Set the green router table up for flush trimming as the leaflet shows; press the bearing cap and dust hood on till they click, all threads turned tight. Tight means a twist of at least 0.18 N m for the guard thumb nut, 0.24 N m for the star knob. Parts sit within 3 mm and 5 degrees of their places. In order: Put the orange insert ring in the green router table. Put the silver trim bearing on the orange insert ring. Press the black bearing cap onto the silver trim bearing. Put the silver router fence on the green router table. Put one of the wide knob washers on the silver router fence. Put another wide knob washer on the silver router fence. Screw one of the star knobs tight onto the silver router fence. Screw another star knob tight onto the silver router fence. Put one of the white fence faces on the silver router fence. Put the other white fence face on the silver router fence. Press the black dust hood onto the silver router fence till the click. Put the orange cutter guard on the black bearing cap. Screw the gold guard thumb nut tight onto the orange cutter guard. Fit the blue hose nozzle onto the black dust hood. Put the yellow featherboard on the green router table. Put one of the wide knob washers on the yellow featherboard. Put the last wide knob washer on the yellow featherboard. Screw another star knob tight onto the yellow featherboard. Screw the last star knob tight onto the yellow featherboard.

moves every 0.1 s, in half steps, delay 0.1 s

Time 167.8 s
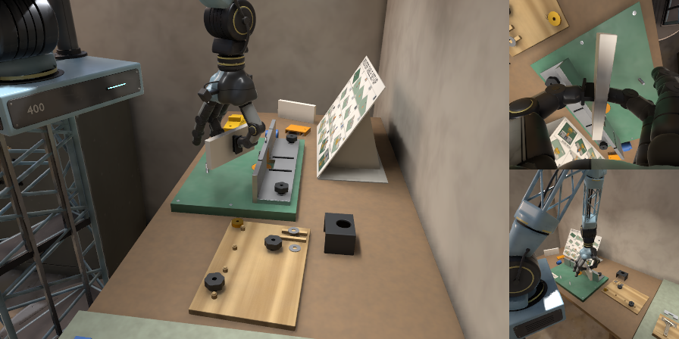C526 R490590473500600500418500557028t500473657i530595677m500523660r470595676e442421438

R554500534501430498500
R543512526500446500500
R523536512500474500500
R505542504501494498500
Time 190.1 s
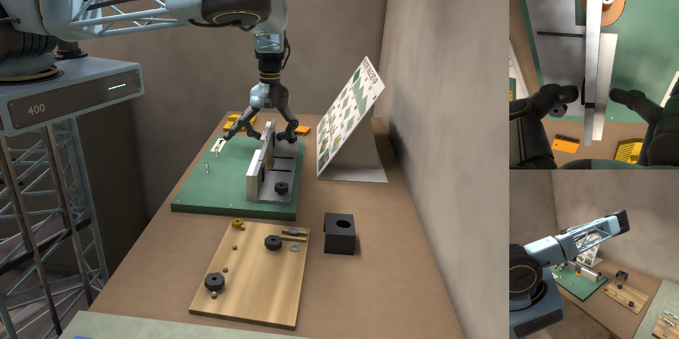C526 R511613536499600499401499515044t500465657i530623659m500532660r470624658e493504430

R500486500r500502498
R500478500i500503497
R500470500i500503497
R500462500
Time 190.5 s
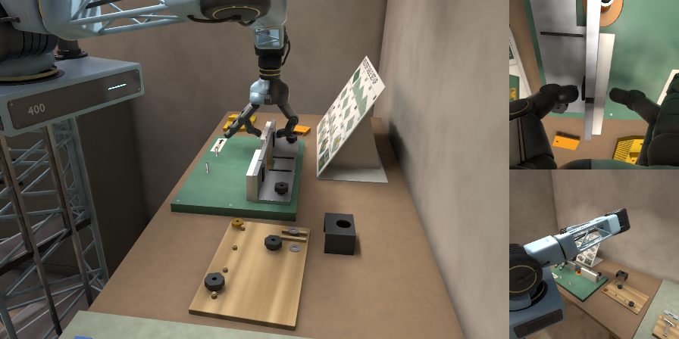C526 R511610536499600499401499515044t500466657i530620661m500532660r470623659e493502430

R500468500i500503497e496488495
R500484500i500503497e498496496
Ri500503497e500500497
Ri500503497
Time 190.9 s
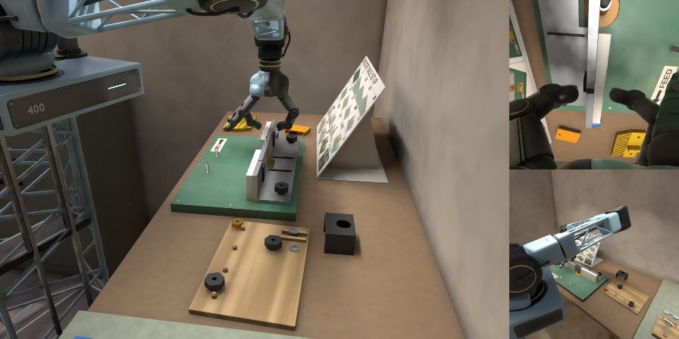C526 R511605536499600499401499515044t500466657i530618663m500532660r470623659e492499429

Ri500503497
R502490497500502500500t500497502m500503502
R506472492500504500500t500493507i500505496m500507507
R516458474500512500500t500490512i500506495m500510512
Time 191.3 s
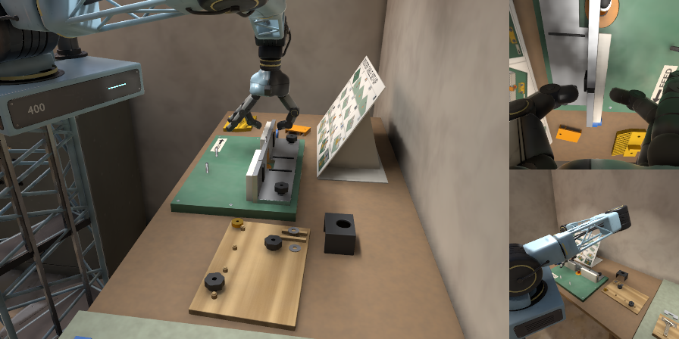C526 R512604536499600499401499516046t500465658i530615665m500534661r470623659e492498429

R532458449500524500500t500488516m500506513e477478456
R546466429500532500500t500488512i500505496m500510511e473484446
R548478423500536500500t500489507i500505496m500511507e471486445
R546486422500538500500t500489503i500505496m500513504e470486449
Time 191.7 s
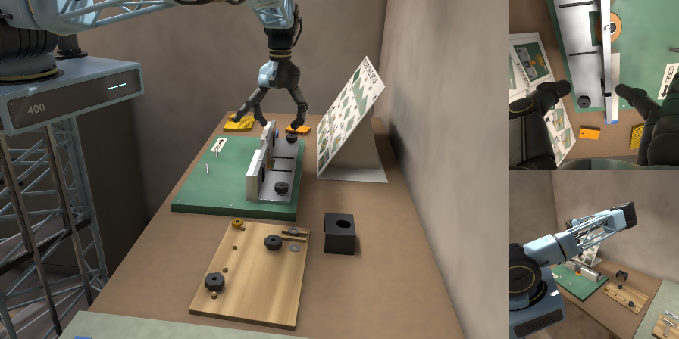C526 R519596525499600499406499534073t500450675i530620661m500546676r470623659e488493421

R544492421500538500500i500503497m500508501e470490449
R541494419500536500500e471492452
R540496418500536500500t500499499e471492455
R538498416498536499500e472494457
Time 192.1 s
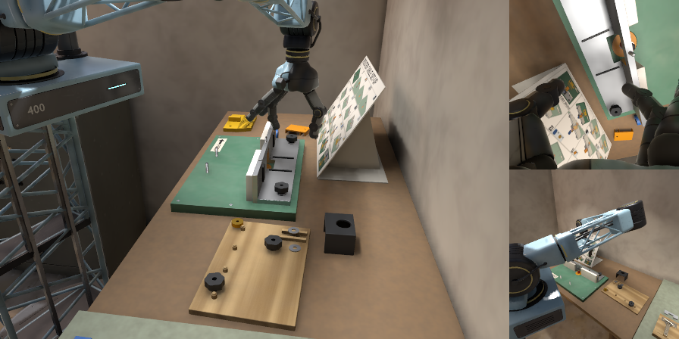C526 R528594508499600500419499558092t500441677i530624658m500556678r470623659e481491410

R535500417498536499500e470494456
R531500416500538500500e469494458
R529500415500538500500e468492459
R526500415498536499500e468492462
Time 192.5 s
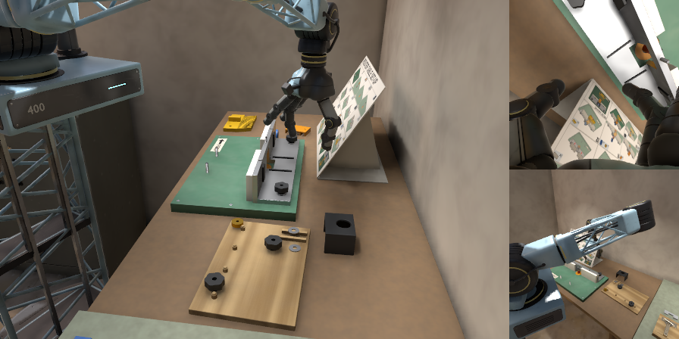C526 R536594490499600500438499578092t500441676i530624657m500556678r470623659e475490400

R526500415498536499500e468494462
R523500413500536500500e468498462
R520500411500538500500e465494463
R517500411498538499500e466492465
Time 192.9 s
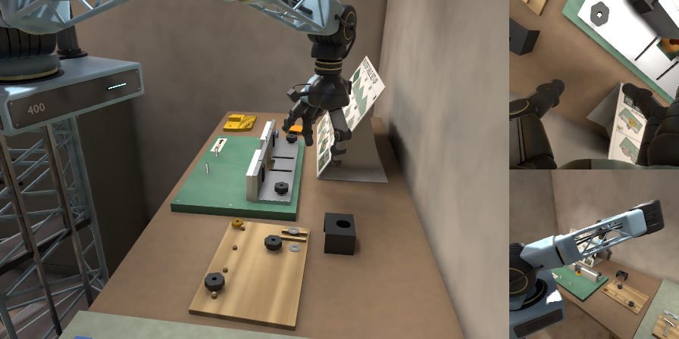C526 R542594472499600500461499592092t500441676i530624657m500556678r470623659e469489392

R513500413498536499500e466492468
R511502412500536500500e465496467
R511504409500536500500e466498468
R509510408498536499500e466500468
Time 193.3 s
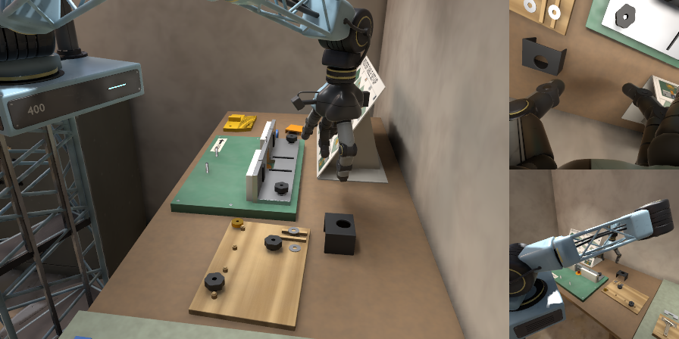C526 R545594453499600501488499599092t500441676i530624657m500556678r470623659e461488385

R505518407498536499500e468504469
R503530411500536500500e471510472
R501544417500534500500e475520472
R498552434498526499500e485526479
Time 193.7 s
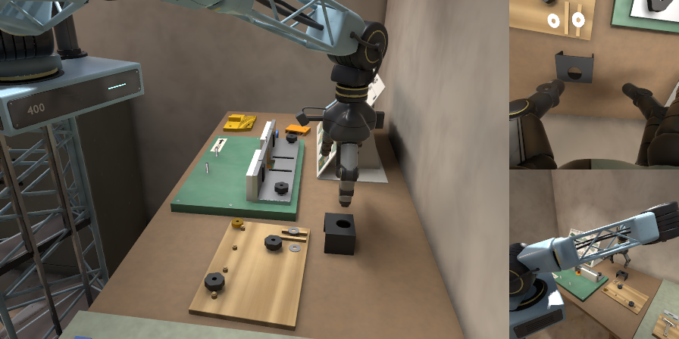C526 R546599434500600501514499599092t500441676i530624657m500556678r470623659e455489378

R498552462498514499500e495528486
R499538484498506499500
R499522494
hold
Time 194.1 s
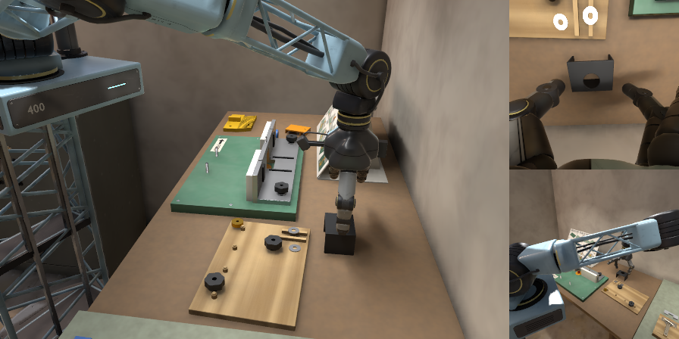C526 R546609427500600500524500597092t500441676i530624657m500556678r470623659e453494375

hold
hold
hold
R501514498
R502528497
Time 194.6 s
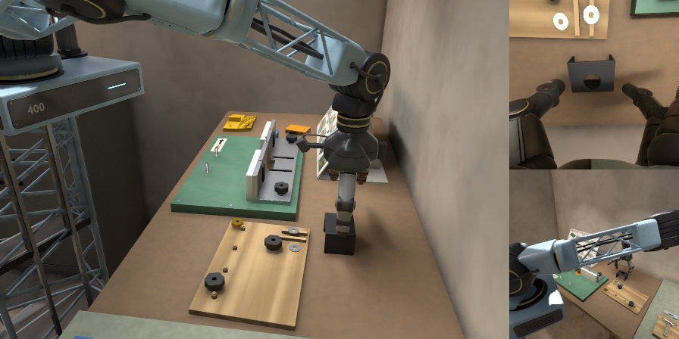C526 R546609427500600500524500597092t500441676i530624657m500556678r470623659e453495375

R502536497502500501500
R501534498
R498526499e504522498
R500516500
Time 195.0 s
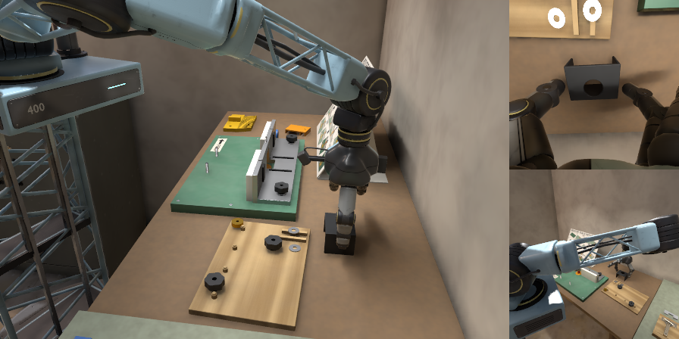C526 R547616426499600500524500597092t500441676i530624657m500556678r470623659e455498375

R500508500
hold
hold
hold
Rt500501500m500498500r500502498
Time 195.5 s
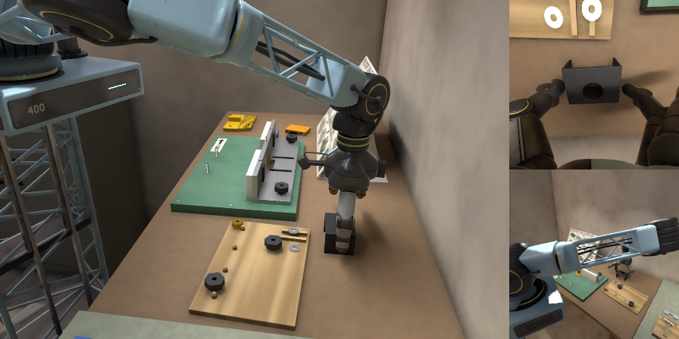C526 R547618426500600500524500597092t500441676i530624657m500556678r470623659e455500375

Rt500505500m500495500
Rm500495500
Rm500495500
Rt500504500m500495500
Rt500504500m500495500
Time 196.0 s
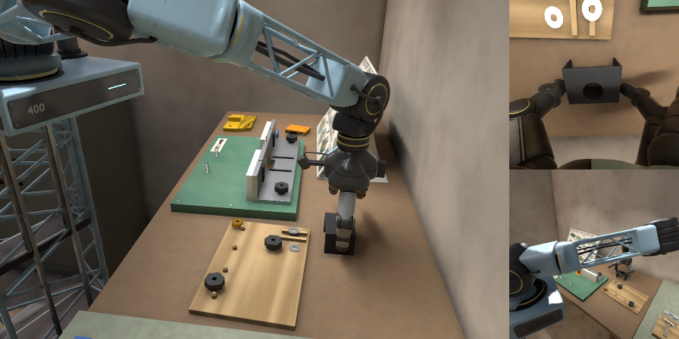C526 R547618426500600500524500597083t500445676i530624657m500552678r470622660e455500375

Rt500505500m500495498
Rt500499500m500497498
Rt500510499i500497503m500484498r500501499
Rt500522497i500493506m500468494r500498502
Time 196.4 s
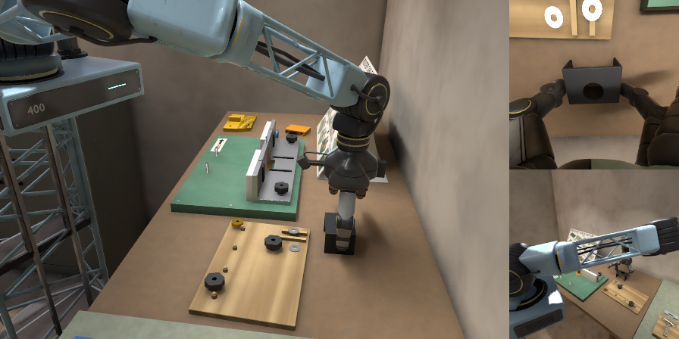C526 R547618426500600500524500597078t500447676i530624657m500548677r470622660e455500375

Rt500532494m500456489r500494505
Ri500492506r500492506
R500498500t500533493i500492506m500456487r500491507
R500494500i500492506r500493505
